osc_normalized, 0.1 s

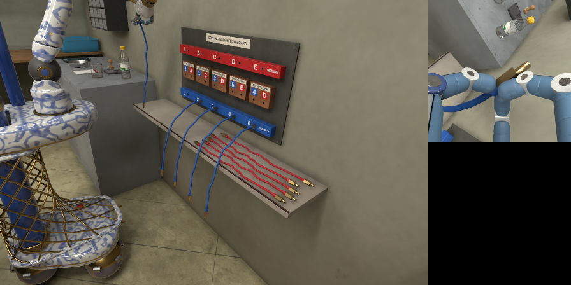R 519 111 1249, 1 81 -59, 86 30 41, 6, tips 0 -13 133, 7 4 125, -9 9 134. Base. Camera -50 -1236 1314, 56 69 -46, 79 -61 4

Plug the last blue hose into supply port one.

[-0.089, -0.082, -0.066, -0.017, -0.004, -0.089, 0.99, 0.000, 0.000, 0.000, 0.000, 0.000, 0.000, 0.000, 0.000, 0.000, 0.000, 0.000, 0.000]
